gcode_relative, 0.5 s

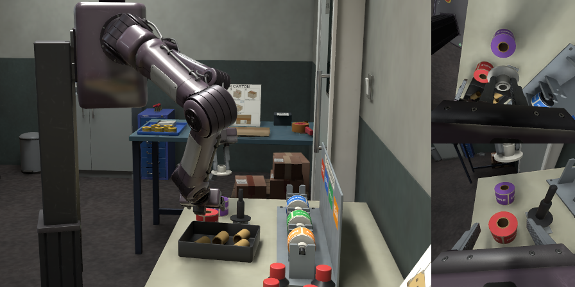R 309 -24 78, 34 78 -52, 92 -40 0, 90. L 389 104 163, 0 -34 -94, 100 0 0, 27. Base. Camera -73 -1640 614, 24 95 -20, 97 -25 0

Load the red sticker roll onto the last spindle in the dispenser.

T1 G91 G1 X7.0 Y18.4 Z-32.9 A0.1 B0.0 C0.5 S90.4
T2 G91 G1 X0.0 Y0.0 Z0.0 A0.0 B0.0 C0.0 S1.1
